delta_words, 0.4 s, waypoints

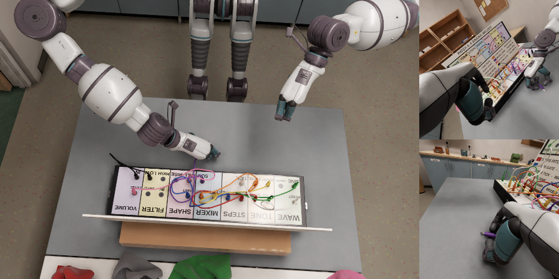R 13 1194 535, 22 92 33, 84 -1 -54, 12, tips 24 35 133, 26 81 135, 9 54 92. L 243 931 534, -8 98 -16, 45 18 88, 7, tips 24 -39 133, 26 -78 135, 9 -55 92. Base. Camera 1194, 2 90 43, 100 -3 0

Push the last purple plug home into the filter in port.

R down 9 away 1 cw 1 open 1t500500500i501499500m500500499 L away 1 tipaway 0 close 1t500500500i500499500m500500500 B500500500
